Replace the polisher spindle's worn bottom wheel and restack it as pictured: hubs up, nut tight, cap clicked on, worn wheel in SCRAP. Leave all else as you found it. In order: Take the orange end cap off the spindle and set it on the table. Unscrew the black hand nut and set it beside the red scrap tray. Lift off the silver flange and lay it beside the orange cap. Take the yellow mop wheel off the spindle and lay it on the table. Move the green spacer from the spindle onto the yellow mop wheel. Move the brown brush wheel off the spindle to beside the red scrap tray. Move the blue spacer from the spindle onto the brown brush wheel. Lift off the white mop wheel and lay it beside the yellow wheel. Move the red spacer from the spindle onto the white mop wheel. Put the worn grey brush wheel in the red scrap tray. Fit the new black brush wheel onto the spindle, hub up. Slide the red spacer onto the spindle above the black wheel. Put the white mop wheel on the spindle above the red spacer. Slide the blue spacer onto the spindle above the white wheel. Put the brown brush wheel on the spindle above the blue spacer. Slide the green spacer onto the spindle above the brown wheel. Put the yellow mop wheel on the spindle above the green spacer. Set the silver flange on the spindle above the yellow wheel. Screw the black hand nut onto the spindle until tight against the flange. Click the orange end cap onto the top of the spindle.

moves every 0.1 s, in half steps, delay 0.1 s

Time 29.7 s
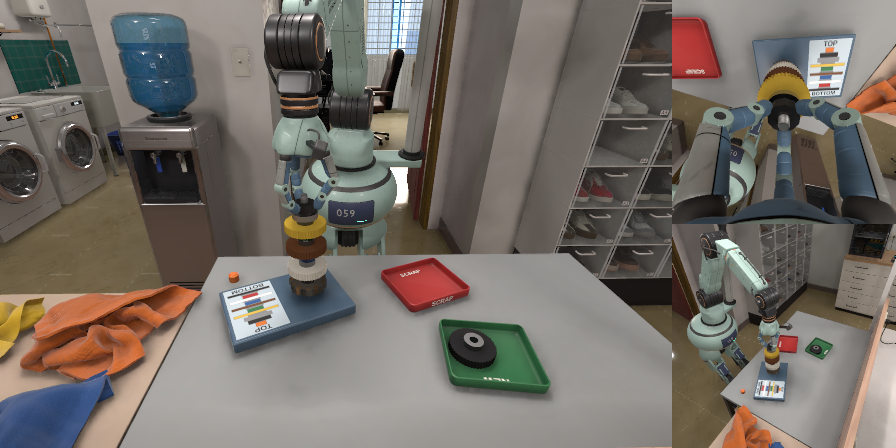C528 R486561393500600500400500504031t500477646i520511646m480512646e505462470

R498500502500390502500
R498500502500390500500
R498500502500388500500
R498500502500390502500
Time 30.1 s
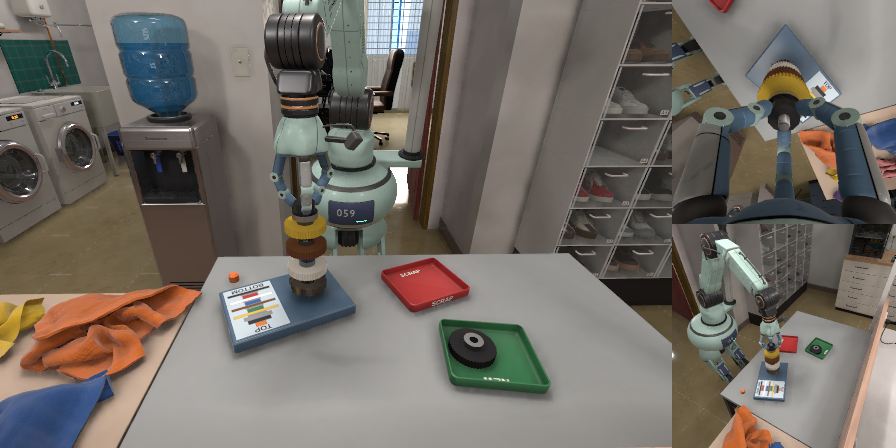C528 R486561393500600500430500429031t500477646i520511646m480512646e505462470

R498500500500388502500
R498500500500388500500
R498500500500390500500
R498500500500390500500
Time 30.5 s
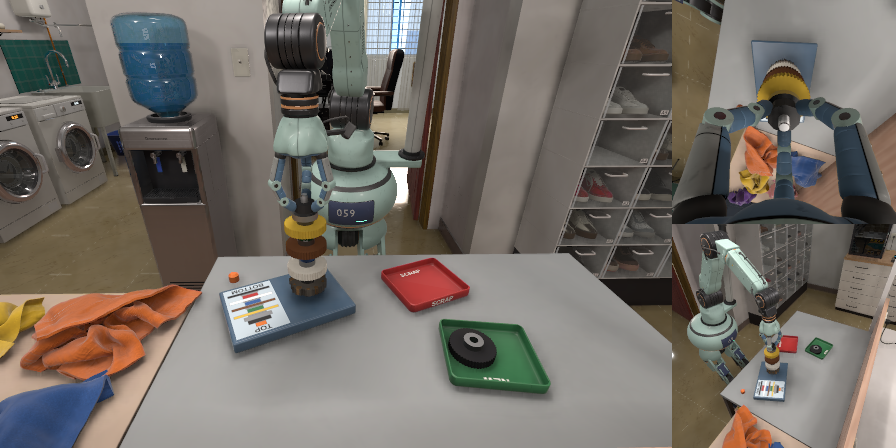C528 R486561393500600500506500400031t500477646i520512646m480512646e505462470

R498500500500390500500
R498500500498388500500
R498500500498390502500
R500502500500388502500
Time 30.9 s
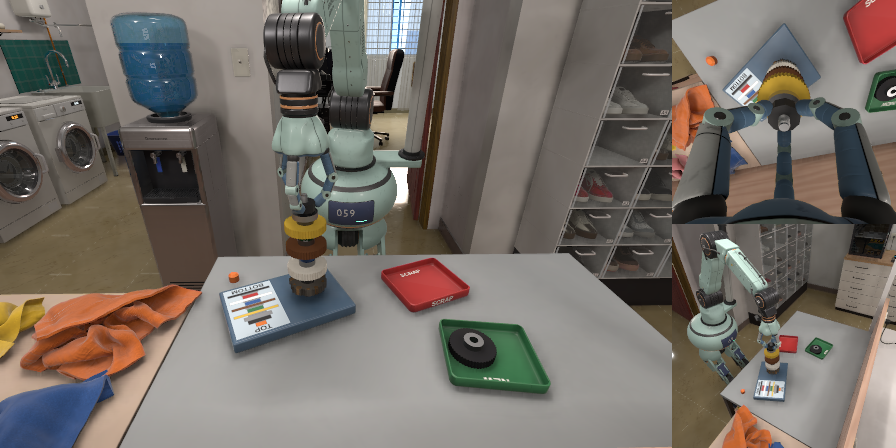C528 R486561393500600500578500437031t500477646i520512646m479512646e505462470

R500502498500390500500
R500502498500388500500
R500502500500390500500
R500502500500388500500
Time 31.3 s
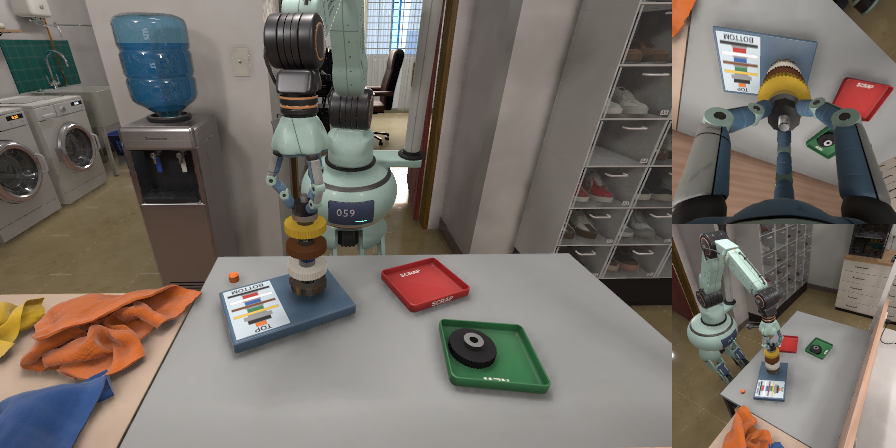C528 R486561393500600500599500515031t500477646i520512646m479512646e505462470

R500502500500390500500
R500502500498388500500
R502502500498398500500m523487487
R502502500500436502500
